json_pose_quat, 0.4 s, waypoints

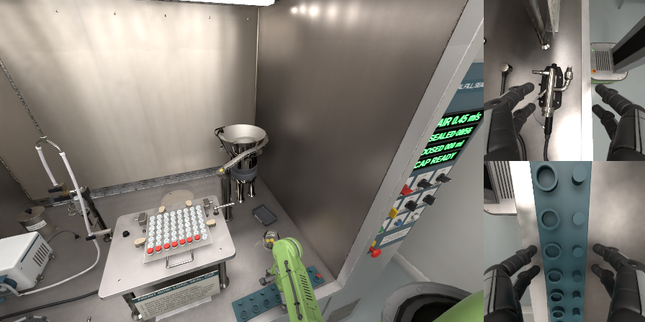R 418 -304 14, 0 0 -100, 100 1 0, 86, tips 19 -49 147, 18 52 147, -18 53 147, -18 -49 147. L 465 412 155, -1 -50 -87, -100 1 0, 94, tips 19 55 146, 18 -55 147, -18 -55 146, -18 55 146. Base. Head -21 31. Camera 117 -31 831, 80 -31 -52, -36 -93 0
{"right": {"position": [0.418, -0.304, 0.014], "rotation": [0.002, 0.704, 0.710, 0.001], "gripper": 0.086, "thumb": [0.019, -0.049, 0.147], "index": [0.018, 0.052, 0.147], "middle": [-0.018, 0.053, 0.147], "ring": [-0.018, -0.049, 0.147]}, "left": {"position": [0.465, 0.412, 0.155], "rotation": [0.185, 0.681, -0.685, 0.182], "gripper": 0.094, "thumb": [0.019, 0.055, 0.146], "index": [0.018, -0.055, 0.147], "middle": [-0.018, -0.055, 0.146], "ring": [-0.018, 0.055, 0.146]}, "base": [0.000, 0.000, 0.000], "head": [-0.367, 0.540]}

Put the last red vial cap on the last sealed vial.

{"right": {"position": [0.418, -0.305, 0.047], "rotation": [0.001, 0.704, 0.710, -0.001], "thumb": [0.019, -0.050, 0.147], "index": [0.018, 0.051, 0.147], "middle": [-0.018, 0.051, 0.147], "ring": [-0.018, -0.050, 0.147]}, "left": {"position": [0.465, 0.411, 0.155], "middle": [-0.018, -0.056, 0.147]}, "head": [-0.365, 0.541]}
